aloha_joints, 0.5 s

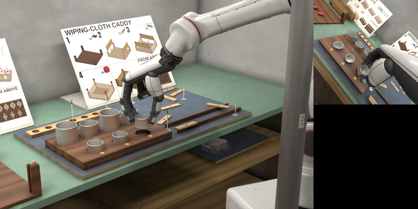R joints -45 -14 126 -13 36 -3, 389 353 887, 0 0 -100, 75 66 0, 36, tips 22 38 176, 34 95 178, 9 94 178, -15 61 80, -31 60 72. Torso joints 322. Base. Camera -908 773 1413, 89 -32 -34, -34 -94 -1
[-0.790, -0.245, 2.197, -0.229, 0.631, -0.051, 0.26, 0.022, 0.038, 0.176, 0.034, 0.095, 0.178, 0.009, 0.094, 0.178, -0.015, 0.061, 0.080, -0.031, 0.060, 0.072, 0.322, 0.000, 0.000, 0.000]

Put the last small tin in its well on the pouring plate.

[-0.790, -0.233, 2.209, -0.228, 0.609, -0.044, 0.16, 0.023, 0.048, 0.174, 0.034, 0.092, 0.177, 0.009, 0.088, 0.176, -0.015, 0.062, 0.079, -0.030, 0.059, 0.073, 0.322, 0.000, 0.000, 0.000]
